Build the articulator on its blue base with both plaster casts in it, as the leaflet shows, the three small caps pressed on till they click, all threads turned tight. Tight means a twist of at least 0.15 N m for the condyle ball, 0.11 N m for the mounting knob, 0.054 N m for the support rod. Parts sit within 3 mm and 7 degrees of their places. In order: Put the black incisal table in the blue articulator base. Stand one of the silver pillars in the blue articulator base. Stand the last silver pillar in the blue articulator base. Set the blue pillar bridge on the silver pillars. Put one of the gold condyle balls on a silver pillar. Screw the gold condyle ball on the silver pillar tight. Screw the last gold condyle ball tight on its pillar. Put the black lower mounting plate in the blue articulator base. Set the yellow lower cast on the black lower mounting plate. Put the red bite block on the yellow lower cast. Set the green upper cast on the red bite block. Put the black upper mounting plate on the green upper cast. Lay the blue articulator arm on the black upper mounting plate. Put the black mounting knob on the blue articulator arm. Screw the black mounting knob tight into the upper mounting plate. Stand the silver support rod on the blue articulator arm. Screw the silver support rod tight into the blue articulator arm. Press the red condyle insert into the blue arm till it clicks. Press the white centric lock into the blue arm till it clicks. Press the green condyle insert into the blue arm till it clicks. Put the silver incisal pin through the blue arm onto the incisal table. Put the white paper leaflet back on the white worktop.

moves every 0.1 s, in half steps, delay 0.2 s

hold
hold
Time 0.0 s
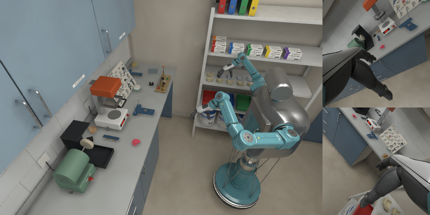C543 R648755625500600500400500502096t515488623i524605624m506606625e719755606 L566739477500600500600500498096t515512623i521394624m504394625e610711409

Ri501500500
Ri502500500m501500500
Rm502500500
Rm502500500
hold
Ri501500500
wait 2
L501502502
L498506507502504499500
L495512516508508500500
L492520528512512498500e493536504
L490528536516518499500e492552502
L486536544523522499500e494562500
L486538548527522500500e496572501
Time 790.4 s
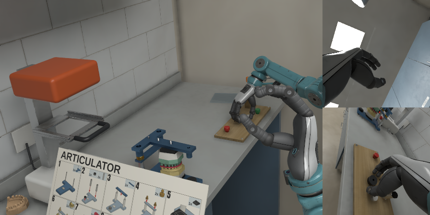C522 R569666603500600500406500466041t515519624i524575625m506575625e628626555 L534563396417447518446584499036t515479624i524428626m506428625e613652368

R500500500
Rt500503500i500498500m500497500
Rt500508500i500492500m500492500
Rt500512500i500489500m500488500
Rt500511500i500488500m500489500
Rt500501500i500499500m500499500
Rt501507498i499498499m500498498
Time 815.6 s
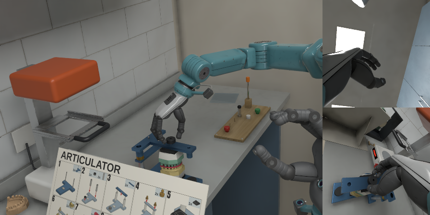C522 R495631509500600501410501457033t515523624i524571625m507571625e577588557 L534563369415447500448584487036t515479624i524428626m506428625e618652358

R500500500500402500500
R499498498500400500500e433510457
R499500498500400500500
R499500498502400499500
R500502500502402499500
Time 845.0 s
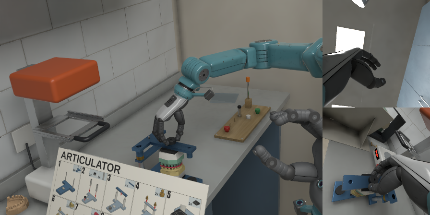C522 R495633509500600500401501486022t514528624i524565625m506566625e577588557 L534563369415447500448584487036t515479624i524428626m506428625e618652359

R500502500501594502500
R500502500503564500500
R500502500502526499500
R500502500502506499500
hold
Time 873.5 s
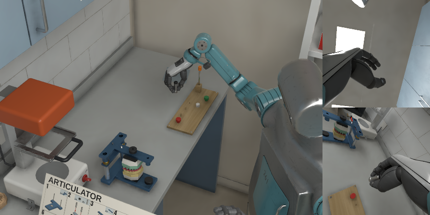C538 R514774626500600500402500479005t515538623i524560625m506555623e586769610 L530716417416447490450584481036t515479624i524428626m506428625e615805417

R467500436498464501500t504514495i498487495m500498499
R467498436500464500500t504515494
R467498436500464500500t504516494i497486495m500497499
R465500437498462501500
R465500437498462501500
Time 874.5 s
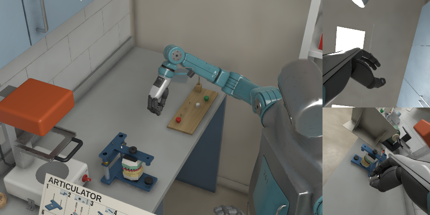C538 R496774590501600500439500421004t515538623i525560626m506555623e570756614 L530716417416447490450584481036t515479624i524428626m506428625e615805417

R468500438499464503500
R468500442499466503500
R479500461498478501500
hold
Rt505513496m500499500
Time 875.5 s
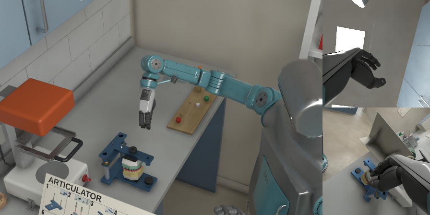C538 R487774572500600499471500404005t516537624i525560626m506554624e553754607 L530716418416447490450584481036t515479624i524428626m506428625e615805417

R466498434501462502500
R468498438501464502500t503513495i497487495m500499499e438488450
R473498446500468500500t504515495i497486495m500497499e449480457
R483498468500482500500t504516494
R494500489t504517494i497485494
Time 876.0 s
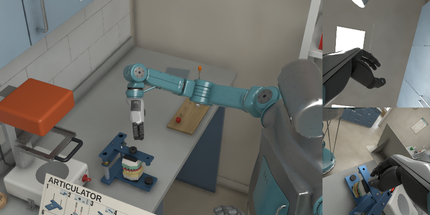C538 R479774555500600500503500400005t516537624i524560626m506555623e536753592 L530716417416447490450584481036t515479624i524428626m506428625e615805417

Rt503514495i497486495m500499499
Rt503510497i497487496m500501500
R500500500i497488496
hold
B499496503
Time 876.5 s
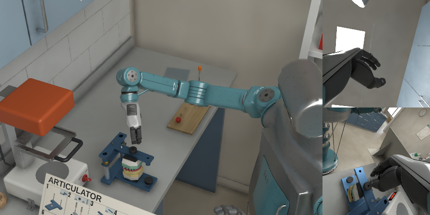C538 R477774553500600500508500400005t516537624i524560626m506555624e535753591 L530716418416447490450584481036t515479624i524428626m506428625e615805417

Rt504510497 B497485513
B495470527
Ri498489496m500501501 B493456538
Rt503510497 B492449543
B491448544
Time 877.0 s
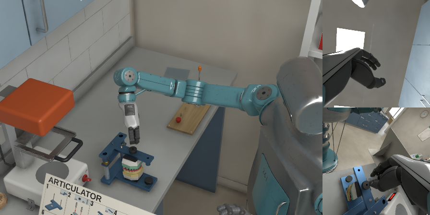C538 R474774553500600500514500401006t516536624i524560626m506555624e527753597 L534716421416447485451584479036t515479624i524428626m506428625e620805429

Rt503507498i498491497m500501500 B492454540
R501500497500498500500t503505498i498492497m500502500 B494465531
Rm500500499 B497480519
R499498494t502507498
Rt502509498i499493498m500498500
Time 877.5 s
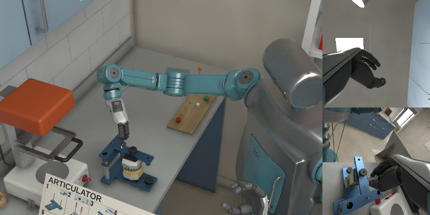C538 R464774559500600500529499404008t516535624i524559626m506557624e512753607 L543716437419447473455584471036t515479624i524428626m506428625e626805453

hold
Rm500499500
hold
hold
Rt502507498
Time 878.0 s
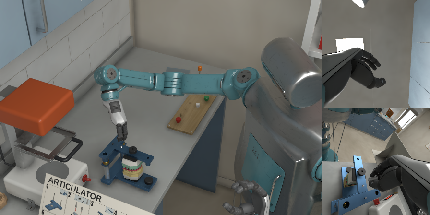C538 R464774557500600500529500404007t516536624i524560626m506555624e512753606 L543716436419447473455584471036t515479624i524428626m506428625e626805453

Rt502506498
Rm500501500
hold
hold
R501512502
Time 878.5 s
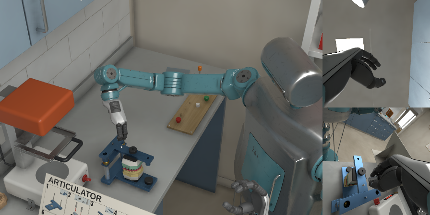C538 R464774557500600500529500404007t516535624i524560626m506556624e511753607 L543716436419447473455584471036t515479624i524428626m506428625e626805453

R501528506t502508498m500499500
R501524506
hold
hold
hold
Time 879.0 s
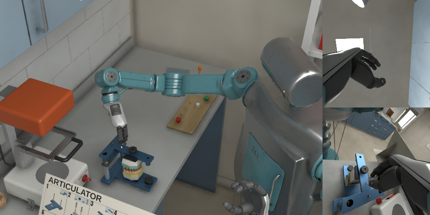C538 R464778558500600500529500404007t516535624i524560626m506555624e513755608 L543716436419447473455584471036t515479624i524428626m506428625e626805453

R500500500
R500504500503500505500t501507498
R499512498509500513500t501506498
R501518497513500520500
R502522499512500521500t502506498i499493498
R502520499509500516500
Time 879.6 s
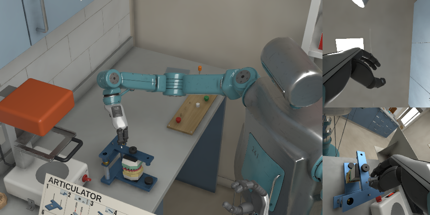C538 R463780558491599505529508405007t515535624i524559626m506555624e514755610 L543716436419447473455584471036t515479624i524428626m506428625e626805453

hold
hold
hold
hold
R501502502494500501500
R501504502490500503500
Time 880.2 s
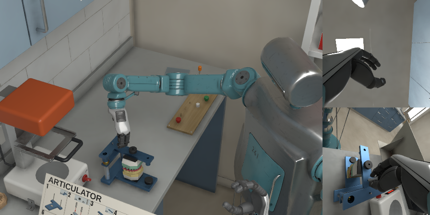C538 R463783558484598509528513405007t515535624i524559626m506555624e516756611 L543716436419447473455584471036t515479624i524428626m506428625e626805453

R501506502
R500508500t502507498
R499510498
R500510500
hold
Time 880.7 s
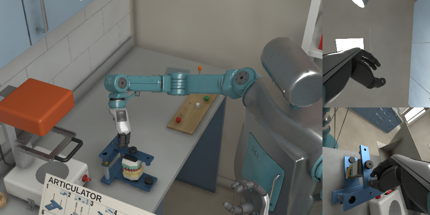C538 R463784558483598505528510404007t515535624i524559626m506555624e517758613 L543716436419447473455584471036t515479624i524428626m506428625e626805453

Rt503507498
Rt503509498i498492497
Rt503511497i498491497m500498499
Rt502509497i498493497
R500504500t501503499i500498499m500499500
Rt500499500i500501500m500501500
Rt500498500i500501500m500502500
Rt500498500i500502500m500503500
Rt501497500i500502500m500504501
Rt501495500i500506500m500507501
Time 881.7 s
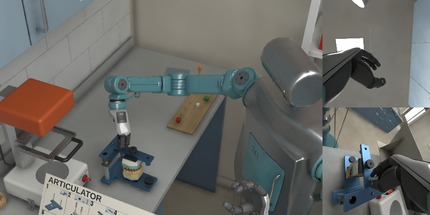C538 R463785558483598505528510404010t515534624i524561626m506556623e517758613 L543716436419447473455584471036t515479624i524428626m506428625e626805453

Ri500504500m500508501
Ri499502500
Rt500499500m500502501
hold
hold
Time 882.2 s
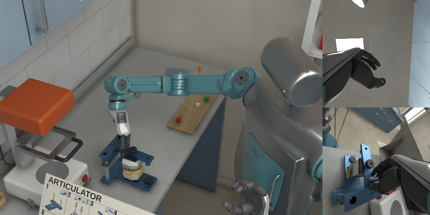C538 R463785558483598505528510404021t515529624i524566626m506565625e518758613 L543716436419447473455584471036t515479624i524428626m506428625e626805453

R500498500499500498500
R500500500498500492500
R500500500496500489500
R500502500495500487500
R498500501497502486500
R498502501496502484500
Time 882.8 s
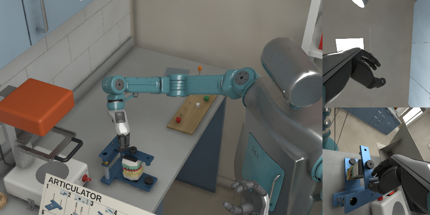C538 R464785558491600502528505404021t515529624i524566626m506565625e516758611 L543716436419447473455584471036t515479624i524428626m506428625e626805453

R500502500495500487500
R500500500498500492500
hold
hold
hold
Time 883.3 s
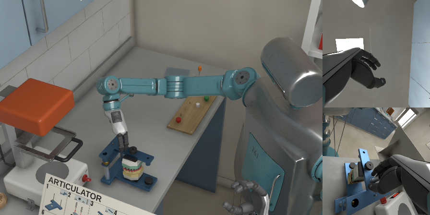C538 R464786558500600500528500404021t515529624i524566626m506565625e514758608 L543716436419447473455584471036t515479624i524428626m506428625e626805453

Rt500504500i500493499m500495500
R500502500
R500502500500502500500t500504500i500494500m500495500
Rt500499500
R500500500500502500500t500503499i500500499m500499499
R500500500500504500500t500506498i500499499m500498498
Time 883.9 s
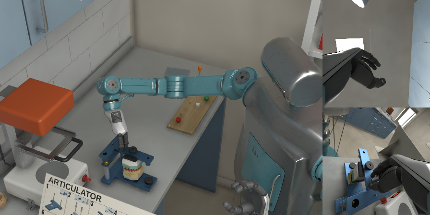C538 R464786558500600500527500404012t516532624i524558626m506559626e515758609 L543716436419447473455584471036t515479624i524428626m506428625e626805453

R500500500500510500500
R500500500500522500500t500506499i500498500m500497499
R500500500500552500500
R501500502500580500500i499498499
R503500501500592500500t501506498i499497499m500496499
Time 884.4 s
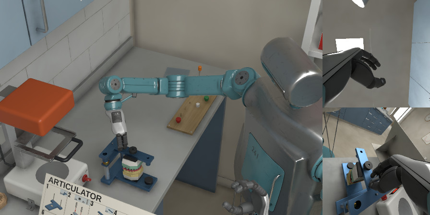C538 R464786558500600501506501400009t515534624i524558625m506559625e518759613 L543716436419447473455584471036t515479624i524428626m506428625e626805453

R500500500500594500500t502507498
R500500500498594501500i499496499m500495498
R502500499498594501500t502508498
R502500499500594500500
R499500498500596500500
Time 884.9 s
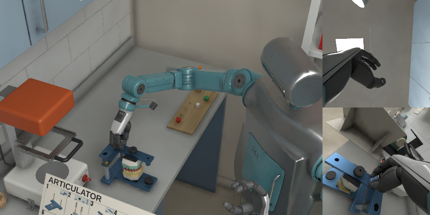C538 R464786558500600501428500431009t515534624i523558625m507558625e528758625 L543716436419447473455584471036t515479624i524428626m506428625e626805453

R499500498500596500500
R500500500500590500500
R500498500500556500500
R500498500500520500500
R500500500500504500500t501506498m499497499
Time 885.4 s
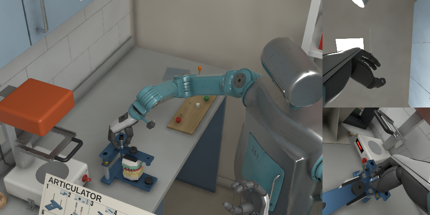C538 R464786558500600500400500501009t515534624i523558625m507558625e524764617 L543716436419447473455584471036t515479624i524428626m506428625e626805453

Rt501504499i500497499
hold
Rt501504499i500498499m500498499
Rt500501500i499500500m500499500
R500498500500498500500t500499500i499501500m500501500
R500498500500492500500i500501500m500502500
R500496500500486500500t500498500i500502500m500502500
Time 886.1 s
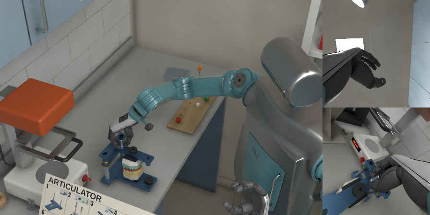C538 R464786558500600500400500502010t515533624i524558625m506559625e524764617 L543716436419447473455584471036t515479624i524428626m506428625e626805453

R500494500500478500500t500498500i500503500m500503500
R500496500500464500500t500497500i500503500m500503500
R501498502500438500500t500498500i500504500m500503500
R501500502499412498500
R500498500499402498500m501502500
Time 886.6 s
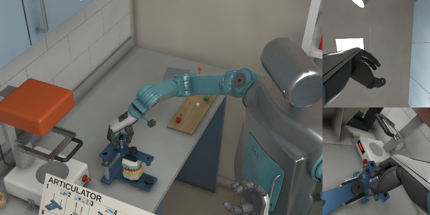C538 R464785558500600500402500478017t515530624i523562625m506563625e526761622 L543716436419447473455584471036t515479624i524428626m506428625e626805453

R500498500498400501500
R497498499498400501500
R498500501500400500500
R500500500500398500500
R499500498500402500500
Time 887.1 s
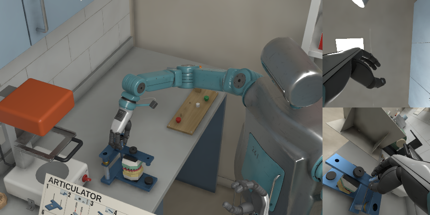C538 R464785558500600501457501410020t515529624i523564625m507565625e524757622 L543716436419447473455584471036t515479624i524428626m506428625e626805453

R499502498500424500500
R500502500500450500500
R500504500500472500500
R500504500502486499500
R500504500
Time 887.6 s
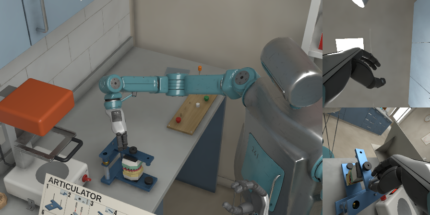C538 R464785558500600499524499403020t515529624i523564625m507565625e515757610 L543716436419447473455584471036t515479624i524428626m506428625e626805453

hold
hold
hold
Rt500505500i500496500m500495500
R500502500499502503500
Ri500496500m500495500
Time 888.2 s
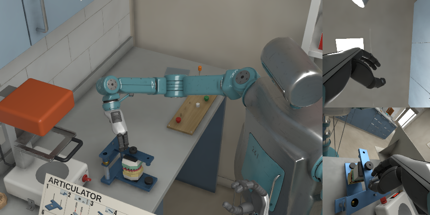C538 R464786558501600500528500404018t515530624i523563625m507564625e514757609 L543716436419447473455584471036t515479624i524428626m506428625e626805453

Rt500499500i500496500m500495500
R500500500500502500500i500496500
R500500500500506500500t501504499i500500499m500499499
R501500502500512500500t501510497i500500499m499499498
R501502502500520500500t501513497i500498499m499497498
